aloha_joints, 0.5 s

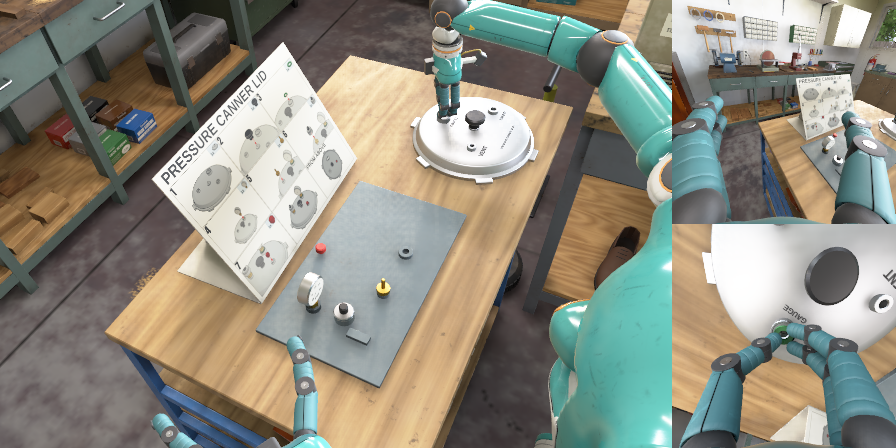R joints 74 81 -47 62 -94 94 52, 528 -555 919, -1 -4 -100, -60 80 -2, 5, tips 0 -11 146, 12 11 147, -12 10 147. L joints 25 54 40 141 73 -63 105, 451 288 1182, 88 -47 -7, -47 -88 2, 126, tips 0 75 145, 12 -74 147, -12 -74 147. Torso joints 436. Base. Camera 211 446 1709, 35 -56 -75, -88 -47 -7
[0.429, 0.944, 0.702, 2.469, 1.274, -1.093, 1.837, 1.00, 0.000, 0.075, 0.145, 0.012, -0.074, 0.147, -0.012, -0.074, 0.147, 1.288, 1.409, -0.818, 1.090, -1.642, 1.646, 0.908, 0.04, 0.000, -0.011, 0.146, 0.012, 0.011, 0.147, -0.012, 0.010, 0.147, 0.436, 0.000, 0.000, 0.000]

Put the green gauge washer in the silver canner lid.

[0.430, 0.945, 0.701, 2.469, 1.273, -1.093, 1.838, 1.00, 0.000, 0.075, 0.145, 0.012, -0.074, 0.147, -0.012, -0.074, 0.147, 1.283, 1.406, -0.819, 1.088, -1.642, 1.640, 0.907, 0.00, 0.000, -0.004, 0.143, 0.012, 0.005, 0.144, -0.012, 0.005, 0.145, 0.436, 0.000, 0.000, 0.000]
